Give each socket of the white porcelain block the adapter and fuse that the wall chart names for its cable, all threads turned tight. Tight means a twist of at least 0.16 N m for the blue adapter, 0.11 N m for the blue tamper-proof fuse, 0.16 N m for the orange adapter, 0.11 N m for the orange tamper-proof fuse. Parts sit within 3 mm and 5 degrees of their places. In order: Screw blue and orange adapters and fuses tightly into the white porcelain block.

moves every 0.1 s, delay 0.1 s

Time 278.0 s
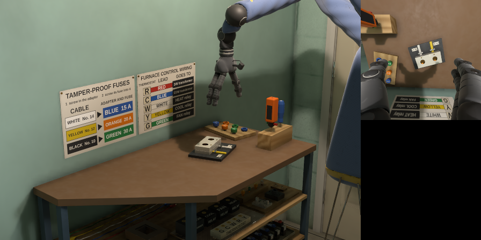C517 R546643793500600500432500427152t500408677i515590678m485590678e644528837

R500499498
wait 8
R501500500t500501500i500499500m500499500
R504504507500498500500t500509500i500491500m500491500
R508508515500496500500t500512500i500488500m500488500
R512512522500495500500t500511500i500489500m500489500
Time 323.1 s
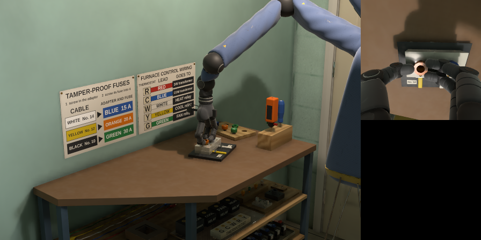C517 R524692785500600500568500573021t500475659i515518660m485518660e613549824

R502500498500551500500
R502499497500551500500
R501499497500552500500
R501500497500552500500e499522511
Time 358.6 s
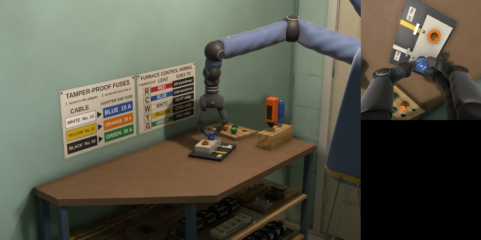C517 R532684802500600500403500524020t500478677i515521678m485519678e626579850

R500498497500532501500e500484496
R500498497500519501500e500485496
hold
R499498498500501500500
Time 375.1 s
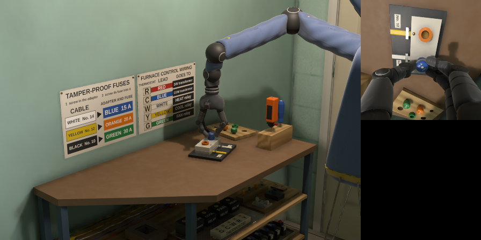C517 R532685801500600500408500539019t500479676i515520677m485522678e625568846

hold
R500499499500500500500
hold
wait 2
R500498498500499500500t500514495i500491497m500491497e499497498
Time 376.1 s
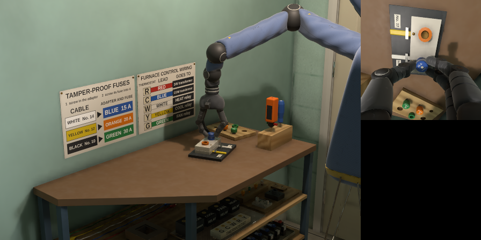C517 R532685801500600500406500534023t500477676i515522678m485523678e626563845

R500499499500471500500t500497500i500504500m500504500
R501499500500461500500t500497500
R500499501500453500500m500501500
R500499501500450500500
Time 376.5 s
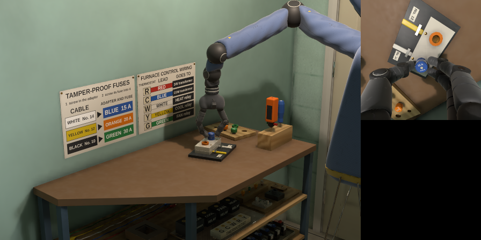C517 R532685801500600500404500471030t500473676i515526678m485526678e625559843

R499499500500450500500t500499500i500501500m500501500
R500499499500450500500t500499500i500501500e497485490
R499498499500450500500t500499500
R499498499500450500500t500499500i500501500e496483487
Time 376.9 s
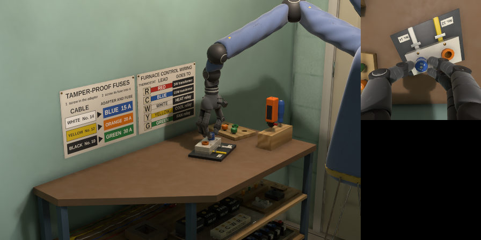C517 R532685802500600500441500419032t500472676i515526678m485527678e625552839

R499499499500450500500
R499499499500449501500e496483486
R499499499500449501500
R499498499500449500500
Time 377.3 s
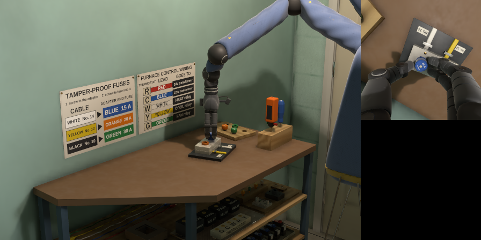C517 R531686802500600500513500401033t500472676i515527678m485527678e623544833

R499498499500448500500e494483482
R499498498500448500500
R499498498500448501500
R499499497500447501500e494484479
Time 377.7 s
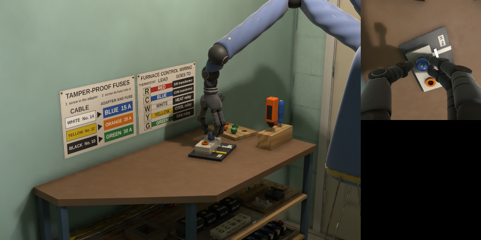C517 R531686801500600500584500446033t500472676i515527678m485527678e621537825

R499499498500447500500
R500498497500447500500
R500498497500445501500e493485477
R501498498500445501500
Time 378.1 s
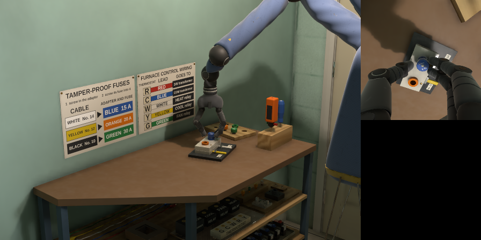C517 R530686801500600500599500513033t500472676i515527678m485527678e619528814

R501499497500445500500
R501499498500448500500e492489475
R501499498500451500500
R501498498500458500500e497499494
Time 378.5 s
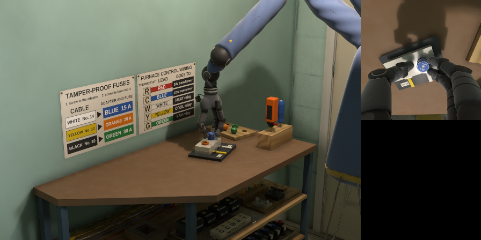C517 R531686800500600500561500579033t500472676i515527678m485527678e616522803

R501499498500467500500e502507512
R501499500500479500500e502509515
R501499500500491500500
R500499498500498500500
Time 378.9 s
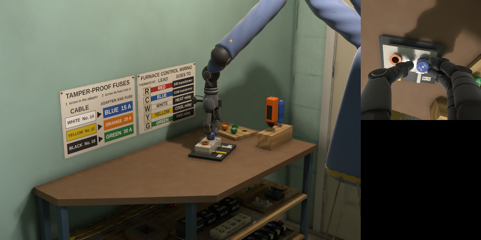C517 R531686801500600500531500595033t500472676i515527678m485527678e617524806

hold
hold
hold
hold
R500499500
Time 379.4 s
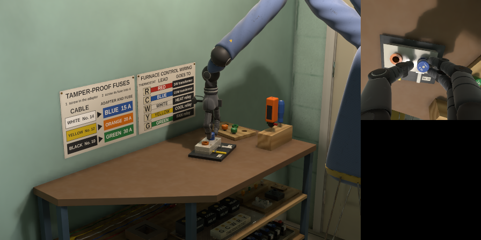C517 R531686800500600500531500595033t500472676i515527678m485527678e617524806

hold
hold
Ri500499500m500499500
R501500498t500504500i500495500m500495500e499505505
Re500508510
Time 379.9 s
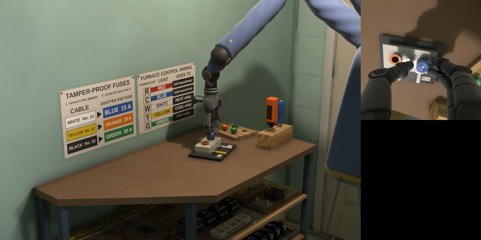C517 R531686800500600500531500595033t500472676i515527678m485527678e617524807

R500499499500501500500t500504500i500495500m500495500e501509512
Rt500504500i500501500m500495500e501509511
R500499498500502500500t500504500i500501500m500499500e500510511
R500499498500504500500t500504501m500500499e500511513
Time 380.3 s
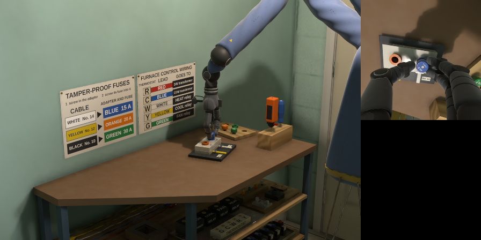C517 R531686801500600500533500594024t500477676i515524678m485523679e618527811

R499499498500508500500t500501500i500497500m500496499e502514518
R499500499501513500500t500507497i500492498m500490497e503521525
R500500499501523500500t500510495i500489497m500487496e505530534
R500499499500533500500t500512495m500486496
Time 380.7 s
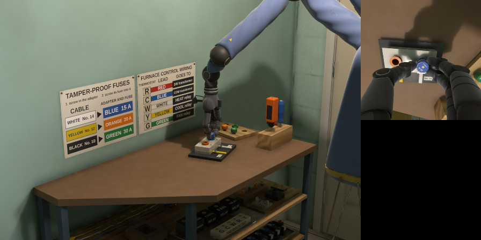C517 R531686801500600500547500588021t500479676i515522678m485523678e621534822

R500499499500542500500t500513494i500490496m500485495
R500499499500550500500t500515494i500489496m500485495
R500499499500552500500
R500499499500551500500
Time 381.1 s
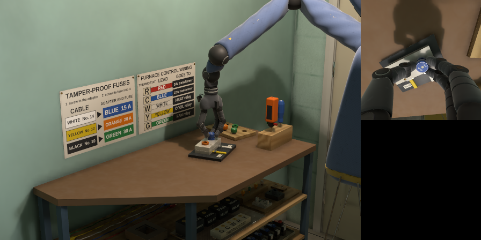C517 R531686801500600500591500541019t500479676i515521677m485522678e623544832

R500499499500551500500e499521513
R500499498500551500500
R501499498500550499500
R501499498500550499500e500521512
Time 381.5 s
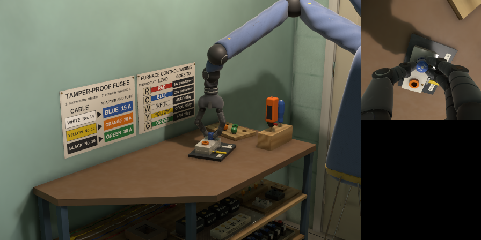C517 R531686802500600500594500467019t500479676i515521677m485521678e624552838

R501499498500551500500
R501499498500552500500
R501499498500551500500e500520509
R501499497500551500500
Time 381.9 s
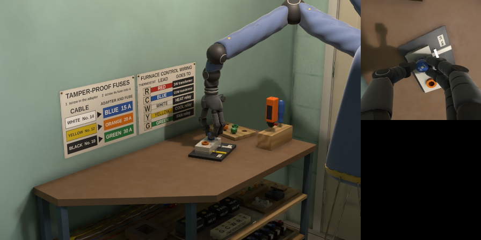C517 R531686802500600500537500407019t500479676i515520677m485521678e625560843

R501499497500551500500
R501499497500550499500e499518507
R501499497500549499500
R500499496500549500500
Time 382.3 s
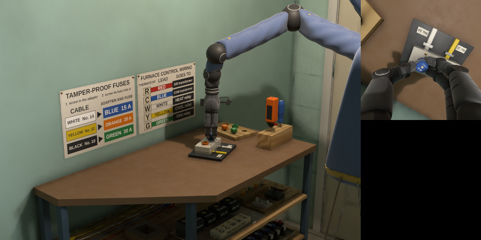C517 R532686802500600500473500404019t500479676i515520677m485521678e626567846

R500499497500549500500e499517505
R500499497500549500500
R500499496500547500500e499502500
R500499497500543500500e498482492
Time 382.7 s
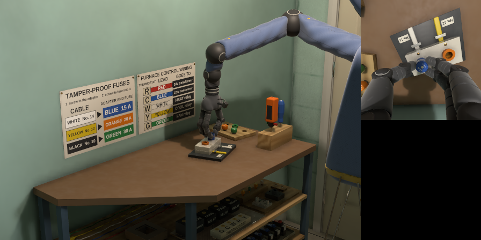C517 R532686802500600500416500446019t500478676i515520677m485521678e626571848

R500498497500538500500e497477489
R500498497500532500500e498483492
R500498497500526500500t500514494i500493497m500488496
R500498498500520500500t500516493i500491497m500486495e499504501
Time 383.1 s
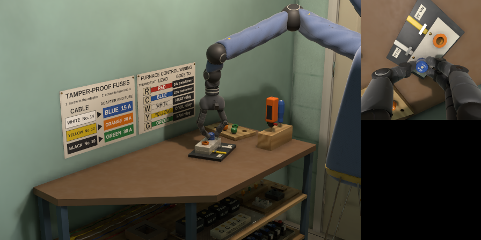C517 R532686801500600500400500496019t500478676i515520677m485521678e625564845

R500498498500516500500
R500498497500512500500
R500498497500508500500t500516494
hold
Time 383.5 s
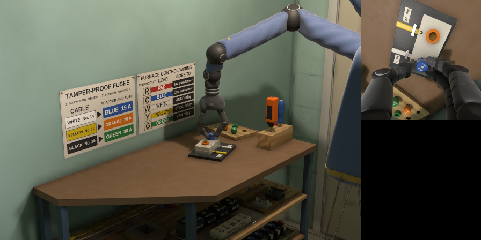C517 R532686801500600500402500517019t500479676i515520677m485521678e626565846

hold
R500498498500499500500t500512496i500493498m500489497
R500498498500498500500t500504498i500498499m500496499
Rt500499500i500501500m500501500
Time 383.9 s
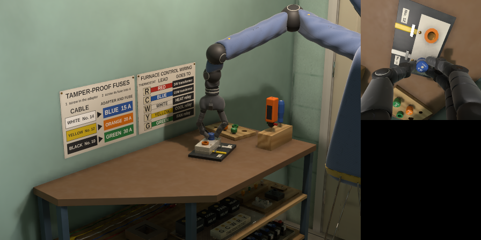C517 R532686801500600500401500517020t500478676i515520677m485522678e626565846

R500496498t500498500i500502500m500502500
R500493498500502500500t500497500i500503500m500503500
R501489500500501500500t500496500i500504500m500504500
R504483510500493500500t500494500i500505500m500505499e509488502
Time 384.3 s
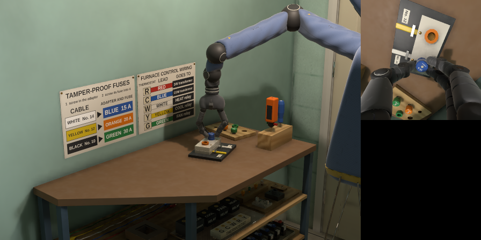C517 R532685801500600500402500518026t500475676i515523678m485525678e626564846

R508478522500482500500i500505500e516478503
R513485536500471500500m500502500e522475506
R517496546500464500500e525481510
R519502550500461500500e525488512
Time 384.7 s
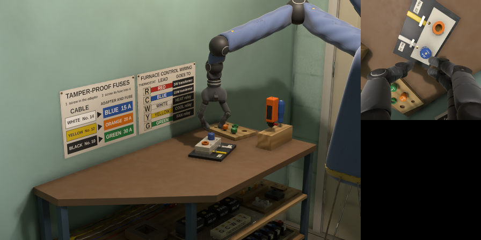C517 R536679813500600500401500487035t500470676i515528678m485529678e635554848

R519503551500460500500e525491512
R518502550500459500500e522491509
R517502548500460500500e520492508
R517502546501459500500e517492506
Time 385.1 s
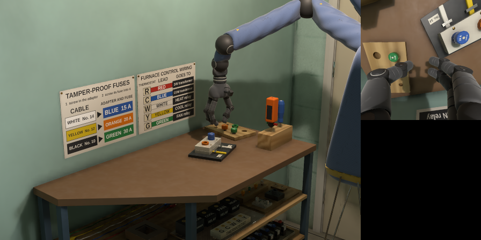C517 R544680835500600499426499433036t500470676i515528678m485529678e646550852

R515504541501458500500e512492503
R512506533501461500500e509499504
R508505523501469501500e509512511
R506504514501479500500e508518513
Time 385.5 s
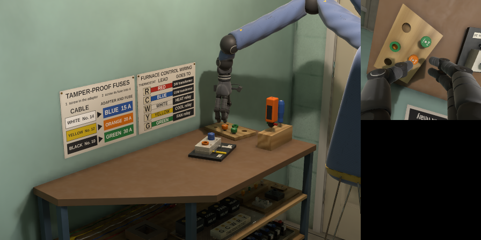C517 R550683853500600499479499402036t500470676i515528678m485529678e651549855

hold
R501500500500498500500
hold
hold
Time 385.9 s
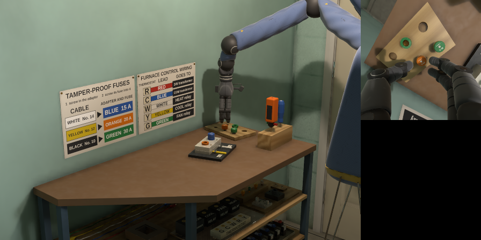C517 R551684855500600499488499401036t500470676i515528678m485529678e653551857

hold
R499505499e497514505
R498512499501500500500e498525510
R499516500
